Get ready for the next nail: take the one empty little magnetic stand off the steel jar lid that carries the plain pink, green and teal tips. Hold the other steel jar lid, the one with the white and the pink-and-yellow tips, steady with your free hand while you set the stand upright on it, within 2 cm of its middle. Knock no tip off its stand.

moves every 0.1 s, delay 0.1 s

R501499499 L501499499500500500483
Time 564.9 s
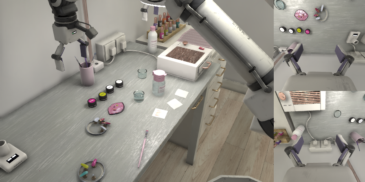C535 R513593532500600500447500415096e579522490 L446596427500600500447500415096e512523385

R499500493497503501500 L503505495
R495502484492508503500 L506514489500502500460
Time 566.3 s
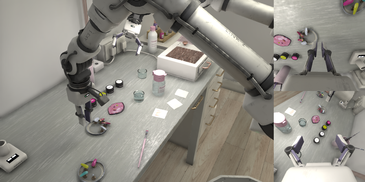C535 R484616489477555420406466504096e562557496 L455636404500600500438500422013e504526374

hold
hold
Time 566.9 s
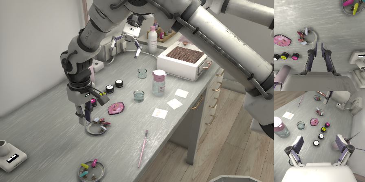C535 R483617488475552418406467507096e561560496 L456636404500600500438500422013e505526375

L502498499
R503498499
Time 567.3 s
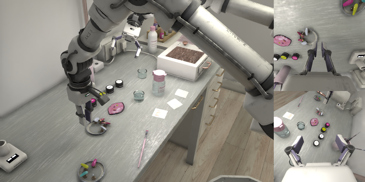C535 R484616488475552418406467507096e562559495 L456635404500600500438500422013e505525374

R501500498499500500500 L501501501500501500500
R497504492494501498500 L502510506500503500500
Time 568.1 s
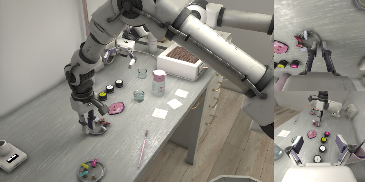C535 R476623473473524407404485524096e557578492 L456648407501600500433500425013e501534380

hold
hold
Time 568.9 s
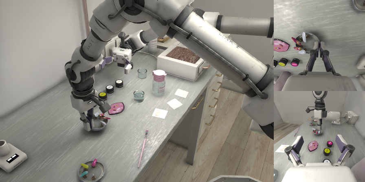C535 R473622461473506404404496527096e554584486 L457643407500600500436500423003e503530379

R502495444497492499500 L522444504500479499500
R504499453499492500500 L524449511500478499500
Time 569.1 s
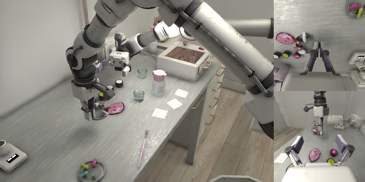C535 R472619447479500402402500521096e551583477 L461629408500600500448500415003e512518377

R504500466500494500500 L523458517500481499500
R504500482 L518474525500488499500
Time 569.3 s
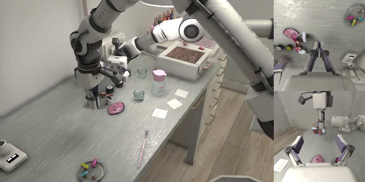C535 R473619440483500402402500517096e551584475 L464621409500600500459500409003e516515377

L512488530
R502499500 L508497532
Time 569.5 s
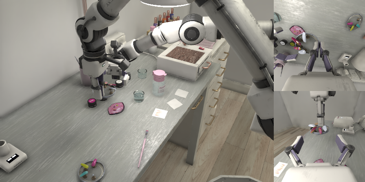C535 R473619435486500401401500514096e550584472 L468615413500600500468500405003e521512380

L506499531
L506500527
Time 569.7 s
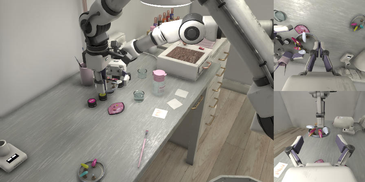C535 R473619435485500401401500515096e550584472 L469614420500600499468500405003e523513386

L505499522501500501500
L504499513
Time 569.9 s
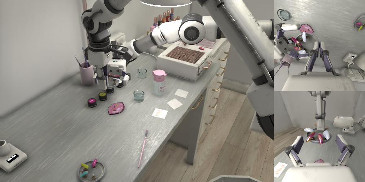C535 R473619435485500401401500515096e550584472 L470614425501600499468500405003e525515390

hold
hold
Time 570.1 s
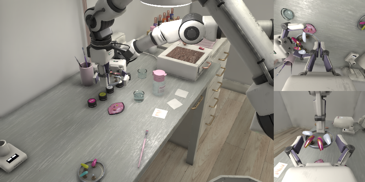C535 R473619435485500401401500515096e550584472 L470614429500600500468500405003e526515392

hold
R502499500500500500460
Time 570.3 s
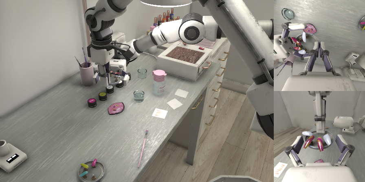C535 R473619435485500401401500515096e550584472 L470614429500600500468500405003e526515392

R502499500500500500460
R503499500500500500460
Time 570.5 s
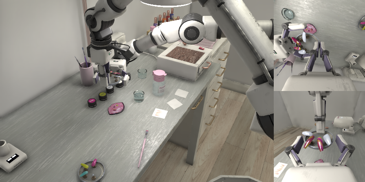C535 R473619435485500401401500515095e550584472 L470614429500600500468500405003e526515392

R503498499500500500460
R502498499500500501490
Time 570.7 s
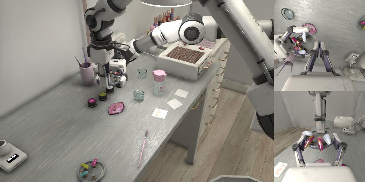C535 R473619435485500401401500515076e550584472 L470614429500600500468500405003e526515392

R502498499500500501490
R502499499500500500490 L501500501500500500510
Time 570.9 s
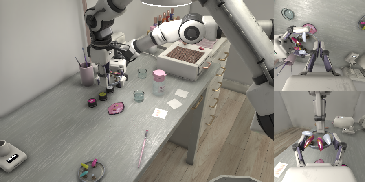C535 R473619435485500401401500515075e550584472 L470614429500600500468500405003e526515392

R502499499500500500500 L502500501500500499507
hold
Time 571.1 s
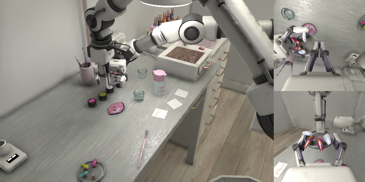C535 R473619435485500401401500515075e550584472 L470614429499600500468500405003e526515392

hold
R503498500 L501492499
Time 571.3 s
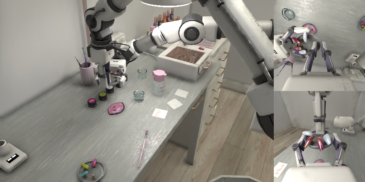C535 R473620435485500401401500515075e550584472 L470614429500600500468500405013e526516392

L501480499
L501475488
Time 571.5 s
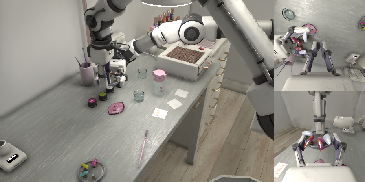C535 R473619435485500401401500515075e550584472 L470614429500600500468500405013e526515392

L501479467500501500500
L501492447500502500500
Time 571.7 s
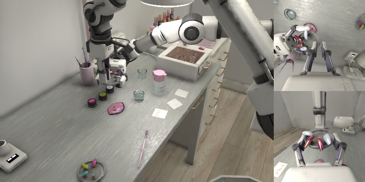C535 R473619435485500401401500515075e550584472 L470609427500600500468500405013e527513390

L500505438500503500500
L499518439499504500500
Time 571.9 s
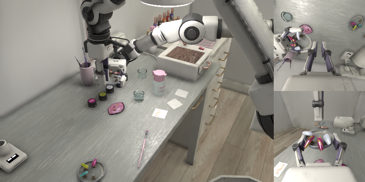C535 R473619436485500401401500515075e550584472 L471606418500600501467501405013e527508382

L497526442499504501500
R502499500 L497532444499503501500
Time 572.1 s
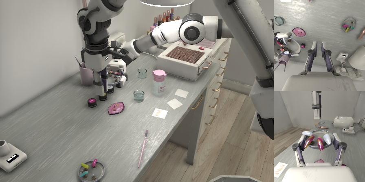C535 R473619435485500401401500515075e550584472 L470611403501600501464501407013e521507366

L497534445499503501500
L497535446498503500503
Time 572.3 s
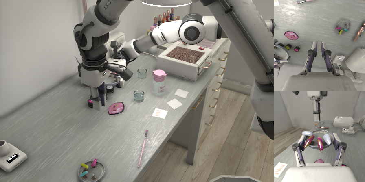C535 R473619435485500401401500515075e550584472 L469616394500600501463501407013e518507360

L496535446498503500500
L496535446499503501500
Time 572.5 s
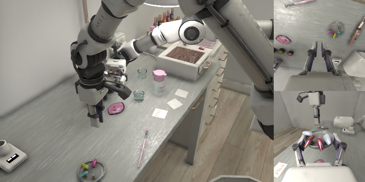C535 R473619435485500401401500515075e550584472 L469623384500600501461501408014e512511349

L497534448499503501500
L498529456
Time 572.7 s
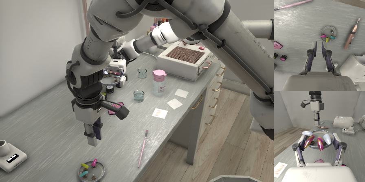C535 R473619435485500401401500515075e550584472 L468630373501600501459502409016e507517336

L498522466498502500500
L499512480498501501500
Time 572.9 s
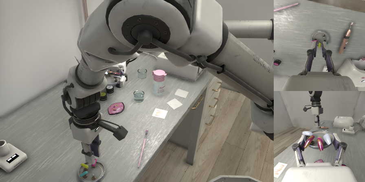C535 R473619435485500401401500515075e550584472 L467636364501600502457502410016e504523324

L500505491
hold
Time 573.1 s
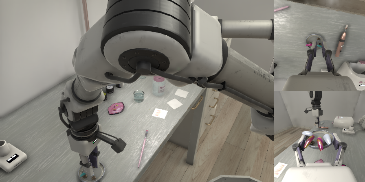C535 R473619435485500401401500515075e550584472 L467639359501600501457501410016e503527318

hold
hold
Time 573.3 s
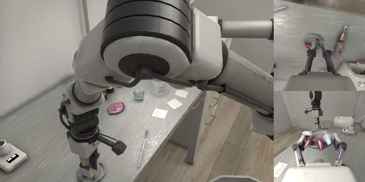C535 R473619435485500401401500515075e550584472 L467640359500600501457500410016e503527318

hold
hold
hold
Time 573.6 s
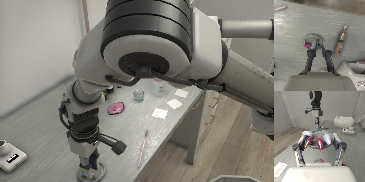C535 R473619435485500401401500515075e550584472 L467640359500600500457500410016e503527318

R503498500
hold
R503498500
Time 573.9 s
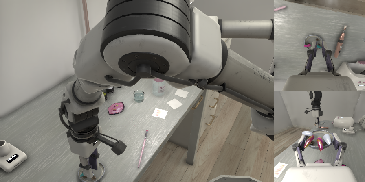C535 R473619435485500401401500515075e550584472 L467640359500600500457500410016e503527318

hold
hold
L503504504500501500500
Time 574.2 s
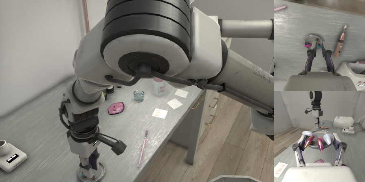C535 R473619435485500401401500515075e550583472 L467640359500600500457500410016e503527318

L503510508500502500500
L503516507
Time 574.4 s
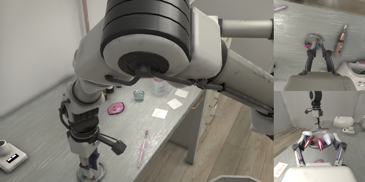C535 R473619435485500401401500515075e550583472 L467640359500600500456500410016e502527319

L502518503
L502516500
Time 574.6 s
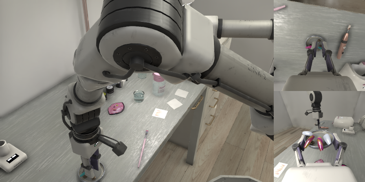C535 R473619435485500401401500515075e550583472 L467645361500600500455500411016e500529324

L502511499
hold
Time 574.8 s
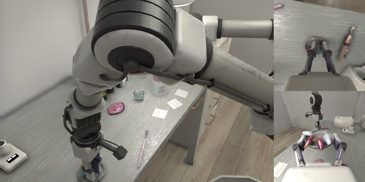C535 R473619435485500401401500515075e550583472 L467647361500600500455500411016e499530325

hold
hold
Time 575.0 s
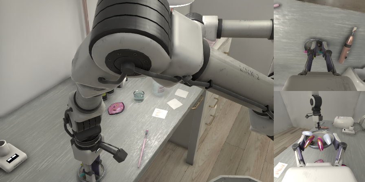C535 R473619435485500401401500515075e550583472 L467649361500600500455500411016e498531325

L501499500500500500484
hold
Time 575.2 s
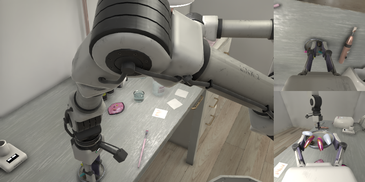C535 R473619435485500401401500515075e550583472 L467649361500600500455500411016e498531325

hold
hold
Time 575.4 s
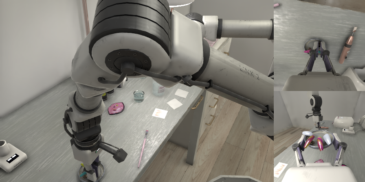C535 R473619435485500401401500515075e550583472 L467649361500600500455500411004e498531325

hold
hold
L502499501496500502500
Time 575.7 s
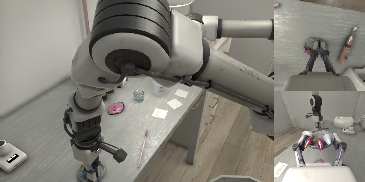C535 R473619435485500401401500515075e550583472 L467649361500600500455500411004e498531325

L502499501489500506500
L503499502483500509500
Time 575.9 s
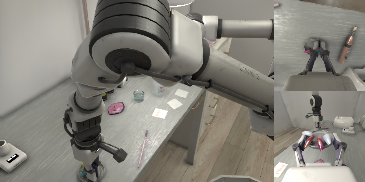C535 R473619435485500401401500515075e550583472 L467649361500600499455499411004e498530326

L503499502481500510500
L503499502481500510500
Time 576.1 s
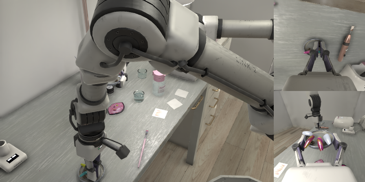C535 R473619435485500401401500515075e550583472 L467649361494599487455486412004e498528336

L502500502481500510500
L503498502485500508500
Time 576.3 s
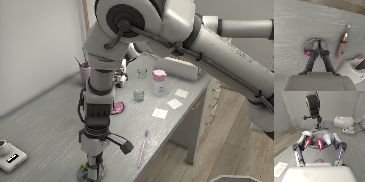C535 R473619435485500401401500515075e550583472 L468649362487596474457471414004e498526347

L503494502492500504500
L501485499500500500500
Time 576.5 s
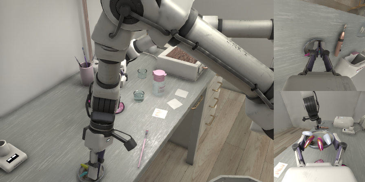C535 R473619435486500401401500514075e550583472 L468649362482591463459459419004e499526359

L500474497508500496500
L500474497510500495500
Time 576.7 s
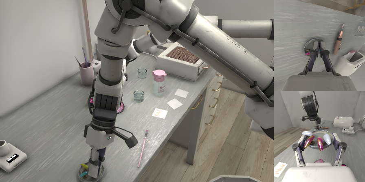C535 R473619435485500401401500515075e550583472 L468646362481591462459458419004e501525359

L501484499
hold
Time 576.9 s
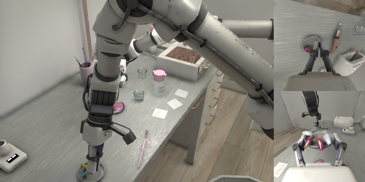C535 R473619435486500401401500514075e550583472 L468641361484594469458466416004e503521349

hold
hold
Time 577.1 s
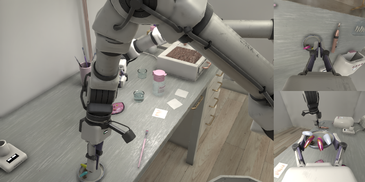C535 R473619435485500401401500515075e550583472 L468640362485594471458467416004e503520348

L502492508501504499500
L503483518502508498500
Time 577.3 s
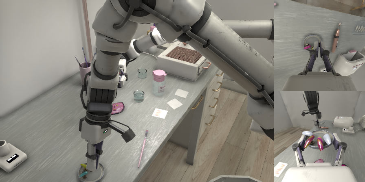C535 R473619436485500401401500515075e550583472 L468640362485594470457467416004e503520348

L504472532503514497500
L505466542504517495500
